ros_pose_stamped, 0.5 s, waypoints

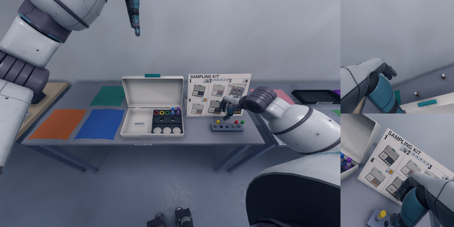R 483 -443 142, 0 1 -100, 97 -23 0, 44, tips 21 26 153, 30 90 155, 6 90 154. L 785 -22 529, -1 0 -100, -100 0 1, 119, tips 22 14 152, 30 -130 154, 6 -130 154. Base. Head -14 50. Camera 130 -18 674, 62 -16 -77, -24 -97 0
right_pose: {position: {x: 0.4827, y: -0.4427, z: 0.1418}, orientation: {x: -0.785, y: -0.620, z: -0.005, w: 0.005}}
right_gripper: {position: 0.0441}
right_thumb: {thumb_x: 0.0212, thumb_y: 0.0259, thumb_z: 0.1530}
right_index: {index_x: 0.0300, index_y: 0.0903, index_z: 0.1546}
right_middle: {middle_x: 0.0059, middle_y: 0.0905, middle_z: 0.1543}
left_pose: {position: {x: 0.7853, y: -0.0217, z: 0.5292}, orientation: {x: 0.706, y: -0.708, z: -0.002, w: 0.002}}
left_gripper: {position: 0.1190}
left_thumb: {thumb_x: 0.0215, thumb_y: 0.0136, thumb_z: 0.1519}
left_index: {index_x: 0.0299, index_y: -0.1296, index_z: 0.1536}
left_middle: {middle_x: 0.0058, middle_y: -0.1302, middle_z: 0.1545}
base: {forward: 0.0000, left: 0.0000, turn_left: 0.000}
head: {pan: -0.244, tilt: 0.873}

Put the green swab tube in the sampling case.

right_pose: {position: {x: 0.4377, y: -0.5587, z: 0.1307}, orientation: {x: -0.785, y: -0.619, z: -0.002, w: 0.003}}
right_gripper: {position: 0.0444}
right_thumb: {thumb_x: 0.0214, thumb_y: 0.0253, thumb_z: 0.1530}
right_index: {index_x: 0.0300, index_y: 0.0904, index_z: 0.1546}
right_middle: {middle_x: 0.0060, middle_y: 0.0906, middle_z: 0.1542}
left_pose: {position: {x: 0.7852, y: -0.0218, z: 0.5302}, orientation: {x: 0.706, y: -0.708, z: -0.002, w: 0.001}}
base: {forward: 0.0000, left: -0.0001, turn_left: 0.000}
head: {pan: -0.245, tilt: 0.873}
